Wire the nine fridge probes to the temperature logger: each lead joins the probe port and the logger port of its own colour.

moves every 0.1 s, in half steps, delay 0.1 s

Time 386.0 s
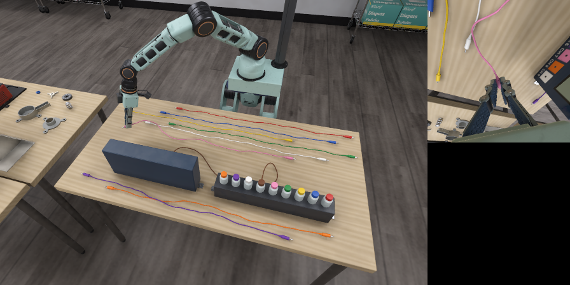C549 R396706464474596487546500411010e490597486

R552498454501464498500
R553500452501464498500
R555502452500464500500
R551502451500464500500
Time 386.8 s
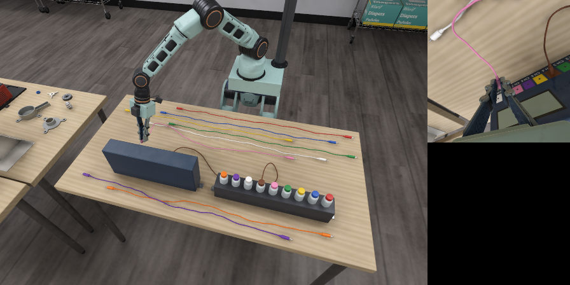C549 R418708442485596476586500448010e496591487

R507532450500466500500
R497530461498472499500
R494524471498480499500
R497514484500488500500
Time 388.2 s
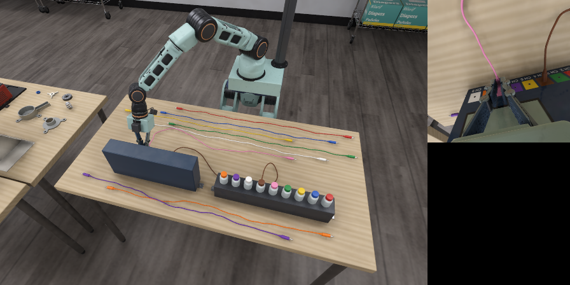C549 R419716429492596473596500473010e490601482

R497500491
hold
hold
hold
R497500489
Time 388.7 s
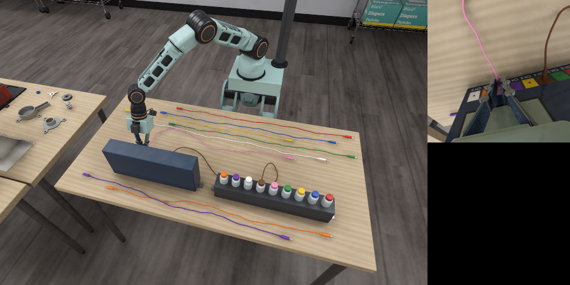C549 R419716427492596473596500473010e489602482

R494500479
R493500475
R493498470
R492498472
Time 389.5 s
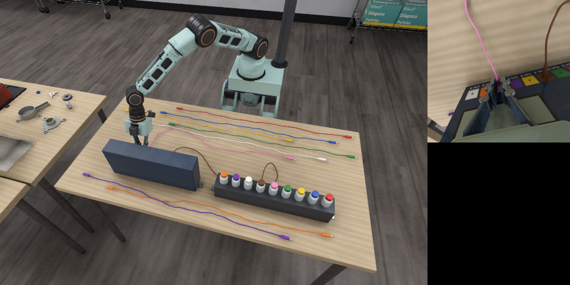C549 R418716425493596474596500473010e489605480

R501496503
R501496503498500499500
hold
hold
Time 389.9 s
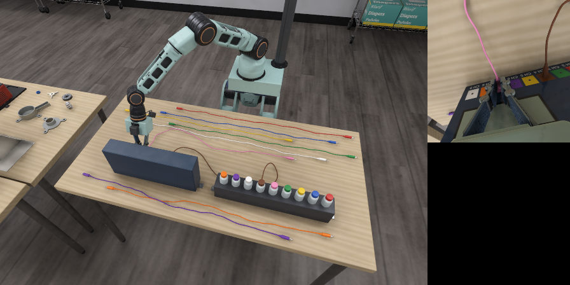C549 R418716425492596473596500473010e489603481

R501498503500500500511
hold
hold
hold
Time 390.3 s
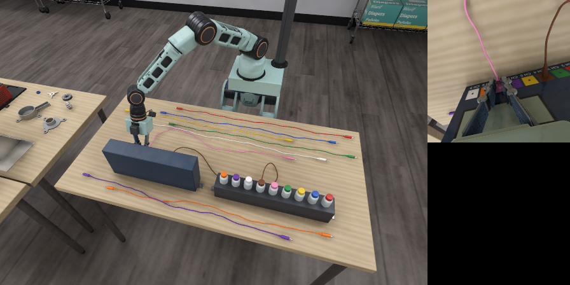C549 R418716425492596473596500473021e489603481

R501490504500498500500
R505472512500496500500
R524458518500490500500
R553456519500482500500
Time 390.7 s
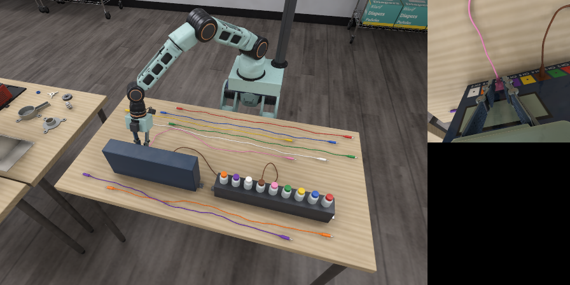C549 R419712427493596472597500475022e490601482

R580466513500476500500e541444521
R597484503500472500500e543450516
R606498498501472498500e540458513
R608504496501472498500
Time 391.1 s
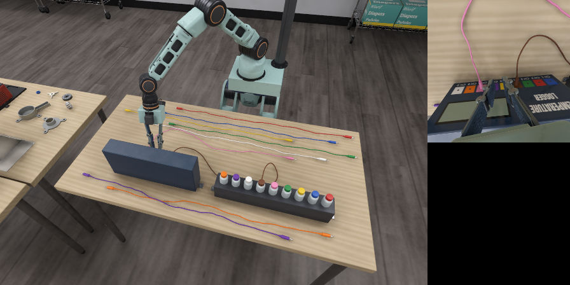C549 R437706429497596471600501493022e498589487

R608504498501472498500
R608502496500472500500
R608502496500472500500
R606502498501472498500
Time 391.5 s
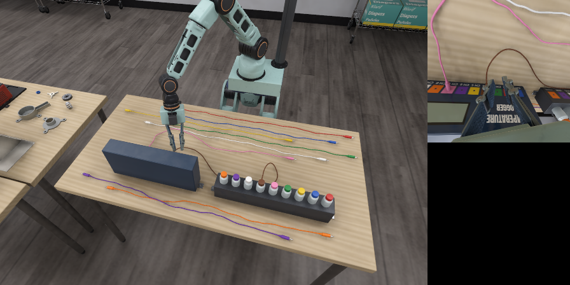C549 R461707429503596471599501514022e506581491

R606504496501472498500
R608504496501472498500
R608502496501472498500
R606502496501470498500
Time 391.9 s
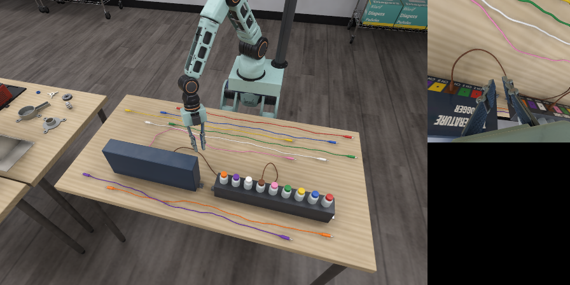C549 R484708428510596472594501535022e513576493

R604502497501472498500
R608502498501472498500
R608502496500472500500
R608504496498472499500
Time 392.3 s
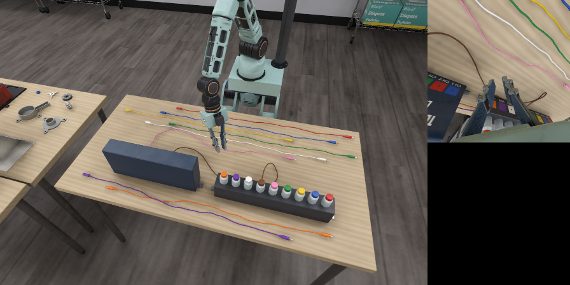C549 R508708427516596475584500554022e520573494

R608504498499472497500e532494493
R606502498501472498500
R606502496501472498500
R608502496501472498500
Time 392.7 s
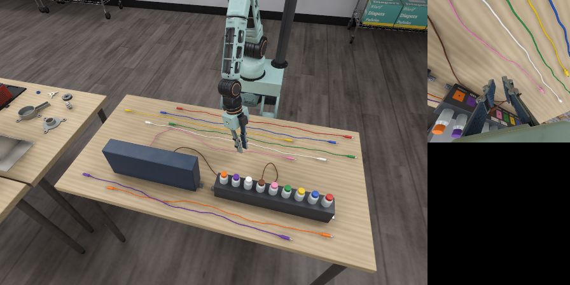C549 R531709427521595479571500571022e527571493

R606502498501472498500
R606502498500472500500
R608504498498472499500
R608502496499472497500
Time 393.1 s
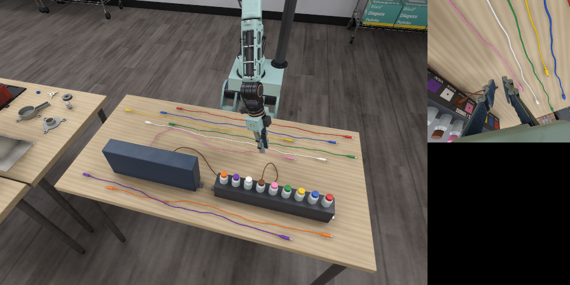C549 R555709426525595484554500584022e534571490

R602502496501472498500
R591502497501474498500
R578502499499476497500
R557500499498482499500
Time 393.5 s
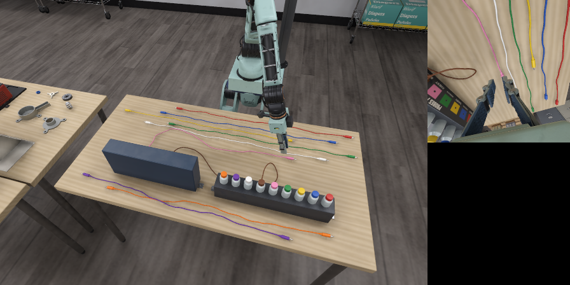C549 R576710426528595489536500593022e541573485

R536500499500490500500
R515500500501496498500
R502500501
hold
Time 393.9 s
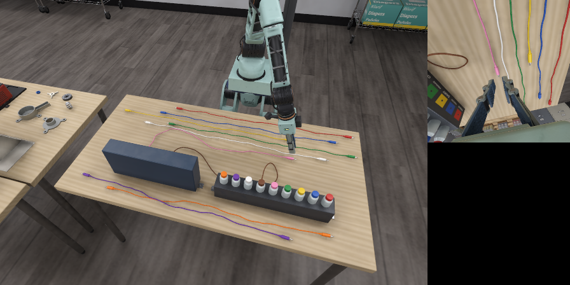C549 R583710426530595491529500596021e544574483

hold
hold
R498538499
R498572499500502500500
R498570499
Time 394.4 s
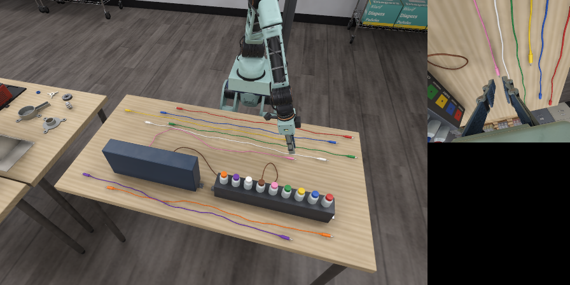C549 R582713426530595491529500596022e543576481

R499544502
R499528502
R500518500
R501508498
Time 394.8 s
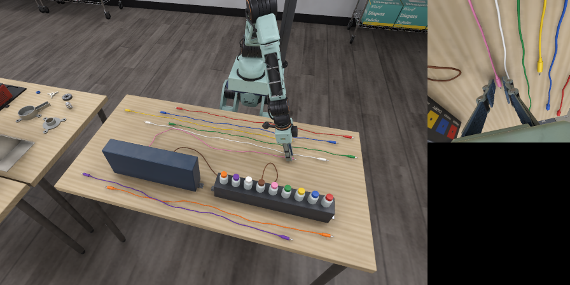C549 R582724426530595491530500595022e541583472

R501504498
hold
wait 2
R501504498500500500490
R501504498500500500490
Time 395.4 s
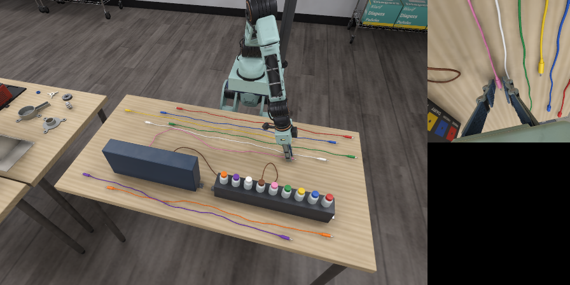C549 R582725426530595491530500595022e541583472

R500504500500500500490
R500504500500500500487
hold
hold
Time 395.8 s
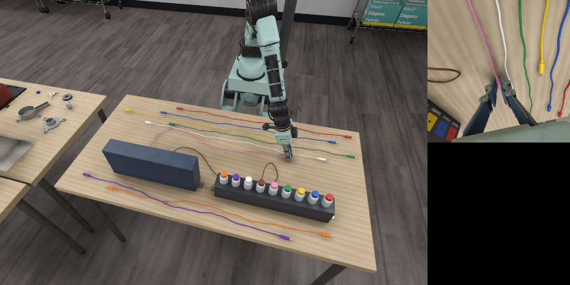C549 R582725426530595491530500596011e541583472

hold
hold
R500496500500502500500
R500486500500508500500
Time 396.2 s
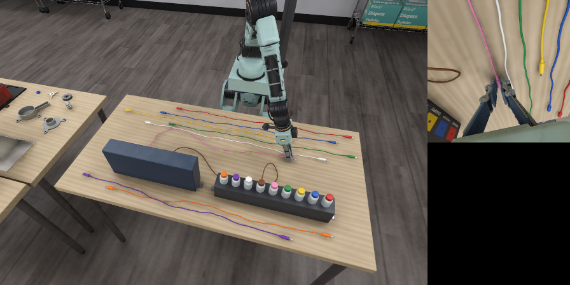C549 R582725426530595491530500595010e541583472

R500474500499516502500
R498462499499526502500
R497454495500534500500
R494454492502538501500
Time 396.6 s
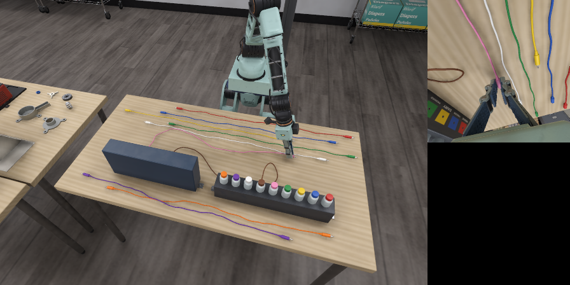C549 R582719425527595486544500590010e544579477

R490456486502538501500
R483460480500538500500
R477468474500538500500
R472476468502538501500
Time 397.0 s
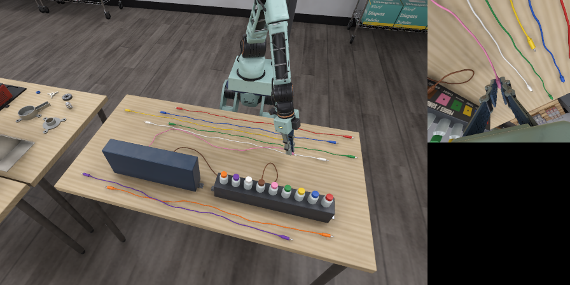C549 R579710422522595479568500573010e550573486

R470484463501538503500e533498508
R468490463499538502500e531502501
R468496463499538502500e527506494
R466500462500538500500e526510489
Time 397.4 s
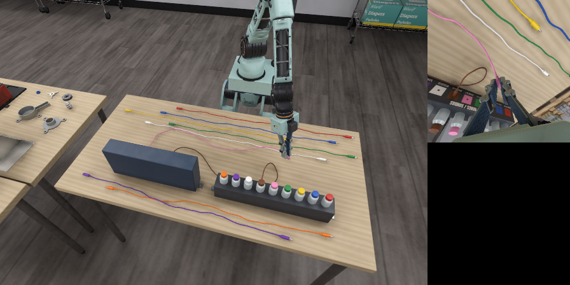C549 R572706414515596475586500550010e556572488

R470504461500538500500e528514486
R470506461499538502500
R471508459499538502500
R473512460500538500500
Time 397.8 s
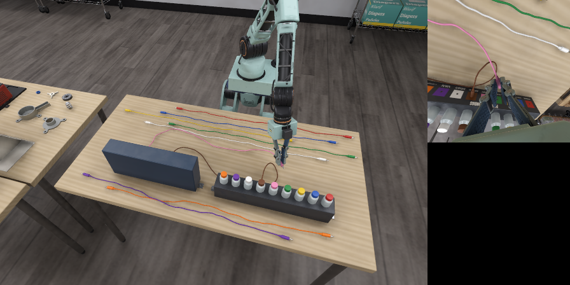C549 R565707405507596472597500524010e561575485

R477518461500538500500
R479522462500540500500
R484524464500538500500
R489526469500536500500
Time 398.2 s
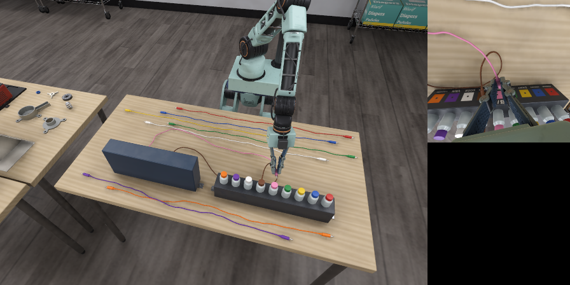C549 R560711397499596472600500494010e569581479

R491524474499530502500
R493518481499522502500
R495510490500512500500
R499504496
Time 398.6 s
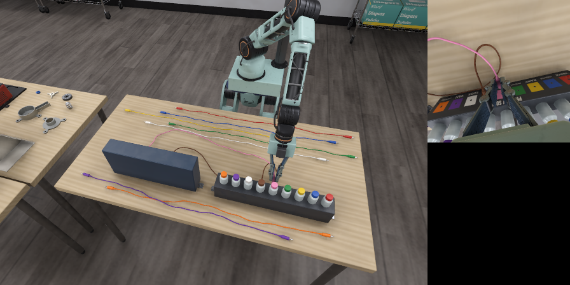C549 R559716392492596473597500474010e576588474

R498500499500502500500
hold
R500500500
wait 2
R499500491
